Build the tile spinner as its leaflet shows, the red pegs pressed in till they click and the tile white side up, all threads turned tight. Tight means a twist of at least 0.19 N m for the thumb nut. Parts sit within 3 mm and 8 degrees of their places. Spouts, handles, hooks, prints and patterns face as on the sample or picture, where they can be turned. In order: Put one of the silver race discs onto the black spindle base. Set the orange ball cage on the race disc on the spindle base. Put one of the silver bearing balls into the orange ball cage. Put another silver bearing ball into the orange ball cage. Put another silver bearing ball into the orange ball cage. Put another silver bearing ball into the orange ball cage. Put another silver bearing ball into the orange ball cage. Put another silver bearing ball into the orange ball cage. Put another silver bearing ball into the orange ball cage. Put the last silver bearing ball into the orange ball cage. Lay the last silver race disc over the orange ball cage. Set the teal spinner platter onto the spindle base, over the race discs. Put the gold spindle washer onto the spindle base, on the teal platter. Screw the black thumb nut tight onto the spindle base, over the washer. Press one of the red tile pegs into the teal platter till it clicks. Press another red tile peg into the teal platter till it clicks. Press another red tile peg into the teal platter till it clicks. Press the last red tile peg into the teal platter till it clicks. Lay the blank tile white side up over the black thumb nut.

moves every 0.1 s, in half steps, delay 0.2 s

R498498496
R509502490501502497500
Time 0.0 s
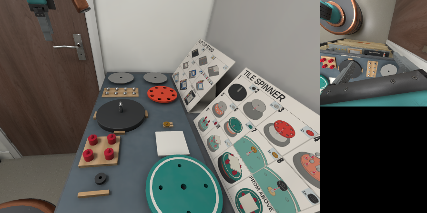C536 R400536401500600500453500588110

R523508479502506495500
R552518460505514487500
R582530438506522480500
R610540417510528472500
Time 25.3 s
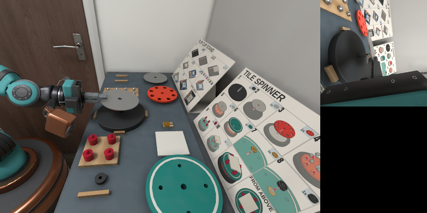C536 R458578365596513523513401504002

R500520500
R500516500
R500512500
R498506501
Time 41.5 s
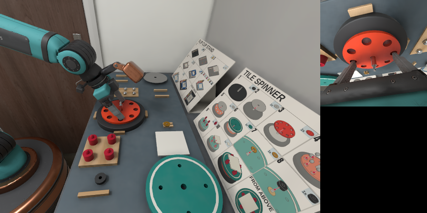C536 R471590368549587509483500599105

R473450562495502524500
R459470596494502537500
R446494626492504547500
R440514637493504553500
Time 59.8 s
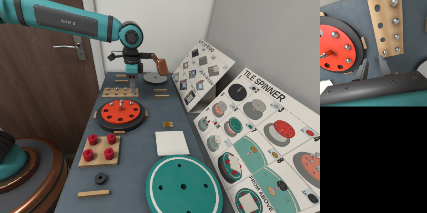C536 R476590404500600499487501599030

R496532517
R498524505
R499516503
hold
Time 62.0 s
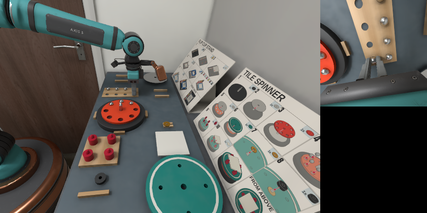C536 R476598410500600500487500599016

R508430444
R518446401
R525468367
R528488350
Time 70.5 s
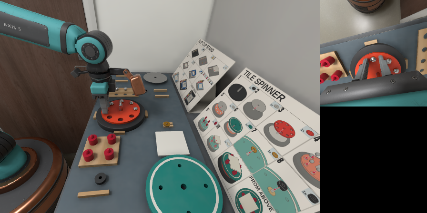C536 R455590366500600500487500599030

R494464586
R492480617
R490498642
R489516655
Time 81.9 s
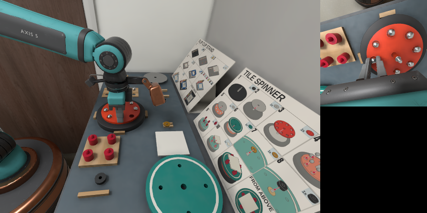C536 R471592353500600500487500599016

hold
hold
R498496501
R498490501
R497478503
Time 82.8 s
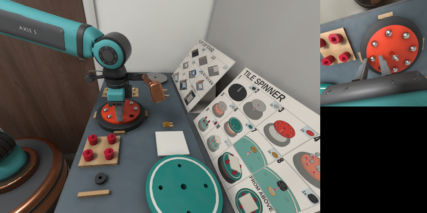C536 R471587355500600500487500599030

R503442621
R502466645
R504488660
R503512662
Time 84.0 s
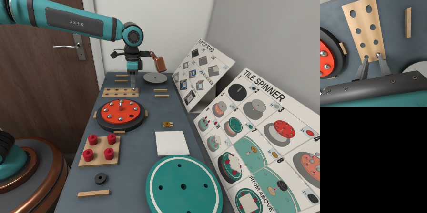C536 R474593419500600499487501599030

R498522505
R498512501
hold
hold
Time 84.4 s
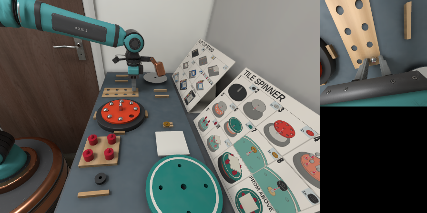C536 R474598421500600500487500599030

hold
R498498501499500498481
hold
hold
hold
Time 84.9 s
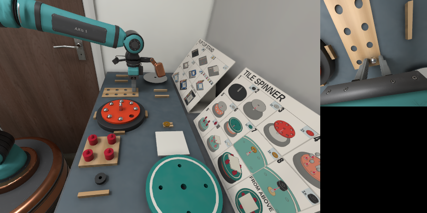C536 R474599421500600500487500599017

hold
R497494499
R497490499
R497472499
R498454496
R501436482
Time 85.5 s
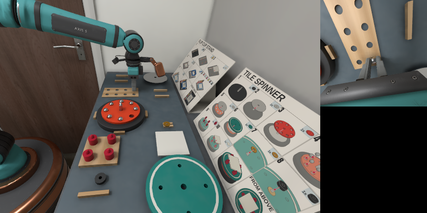C536 R474598420500600500487500599016

R503430462
R508442422
R512458388
R515478358
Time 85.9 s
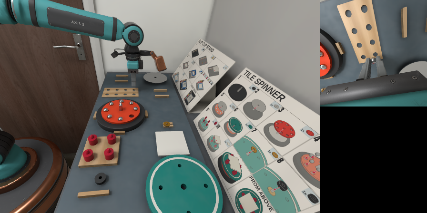C536 R474588416500600500487500599016

R516490347
R514498343
R517500344
R516504351
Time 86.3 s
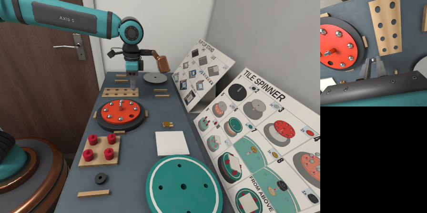C536 R477584392500600500487500599016

R512508364
R509520396
R506528428
R504532463
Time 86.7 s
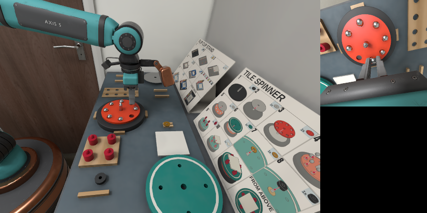C536 R480585366500600500487500599016

R500528485
R497520497
R498510501
R498504501
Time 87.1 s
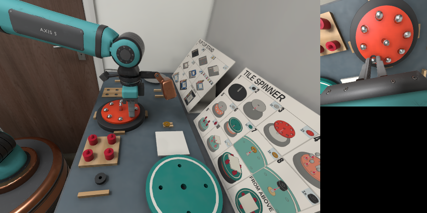C536 R481591359500600500487500599016

hold
hold
hold
R496496502500500500514
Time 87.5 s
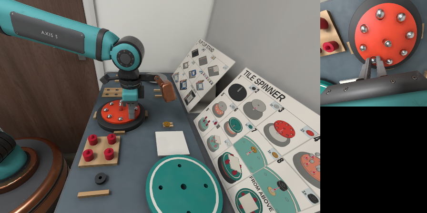C536 R481592359500600500487500599016

hold
hold
R498498501
R498496501
R497492499
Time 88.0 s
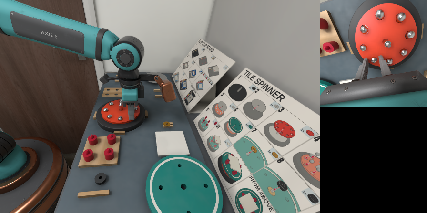C536 R481592359500600500487500599030

R496480502
R496468506502502499500
R498458525507508495500
R496458552516520491500
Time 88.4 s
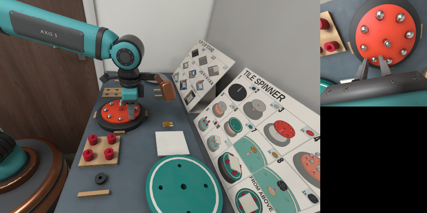C536 R481590360500600500487500599030

R495464589524534485500
R493476623534546479500
R494486647541554473500
R493490658544560472500
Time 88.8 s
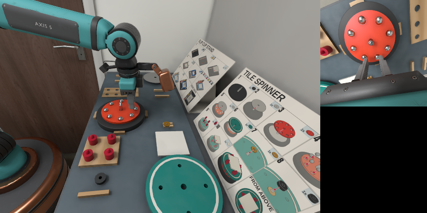C536 R481584373509599512504488599030

R494492662546562471500
R496492661548564470500
R495490659547562468500
R496490655546562471500
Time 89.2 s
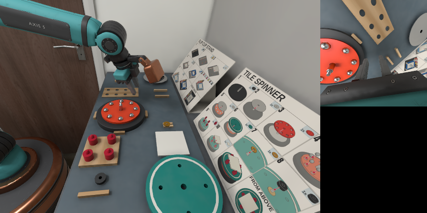C536 R480583401534590529535460585030

R494490647544558472500
R497490632541554473500
R496492615535546476500
R497492597531538480500
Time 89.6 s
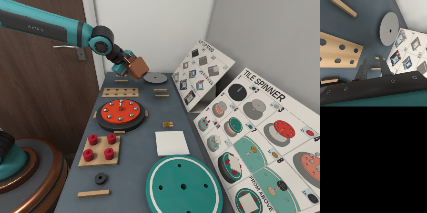C536 R480581426560573533551433554030

R496492580526532484500
R497492567522528486500
R495494559519524488500
R496494550516520491500
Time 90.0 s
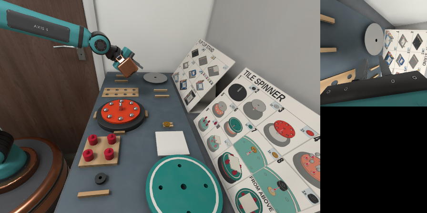C536 R480580442574561529553421530030

R496494541514516492500
R497494528510512493500
R498496516
R499496507
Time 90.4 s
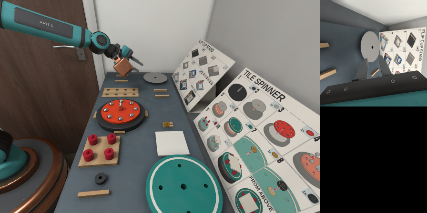C536 R479580450580554526551416518030

R499498503502502499500
hold
R499498498
hold
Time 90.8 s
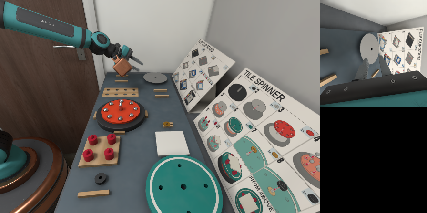C536 R479580451581553525551415516030

hold
hold
R498498496
R500498496
hold
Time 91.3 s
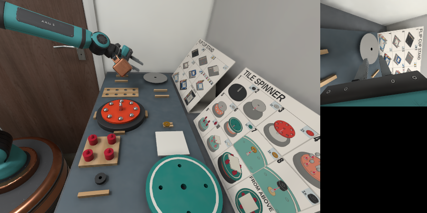C536 R479580451581553525551415516030

hold
hold
R502510499500500500506
R507524501
R515546504
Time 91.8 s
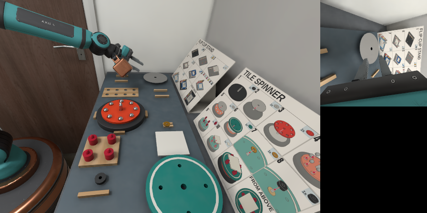C536 R480580451581553525551415516030

R520556506
R520554506
R518544505
R515528504
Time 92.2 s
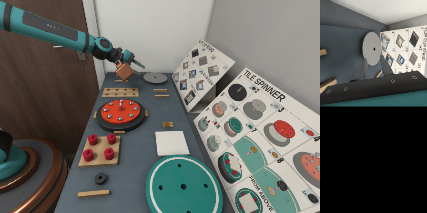C536 R483588452581553525551415516036

R515518504
R516510506
R516504506
R512500503
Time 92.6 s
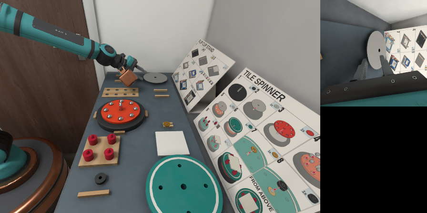C536 R486594452581553525551415516036

R512500503
hold
hold
hold
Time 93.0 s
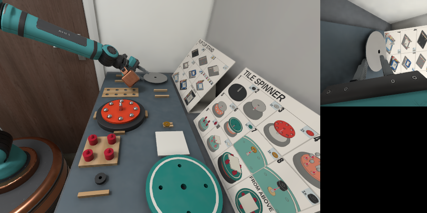C536 R488594453581553525551415516036

hold
R502500499500500500464
R502498499
hold
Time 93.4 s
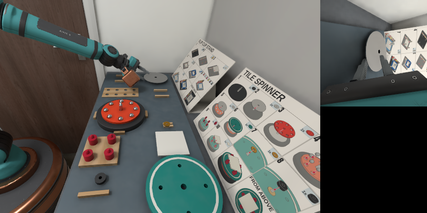C536 R488594453581553525551415516021

hold
hold
hold
R497494499
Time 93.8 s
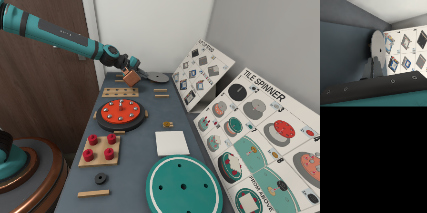C536 R489594453581553525550415515004

R500482500
R507464501497500503500
R515444504496500506500
R522436506495500513500
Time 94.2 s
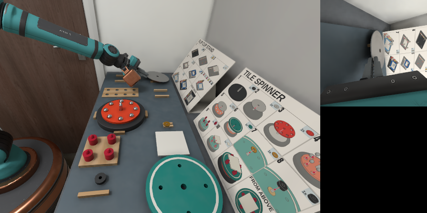C536 R489591454581553526551415516004

R527438508493500523500
R530444509488500533500
R538446512484500544500
R548444516482500554500
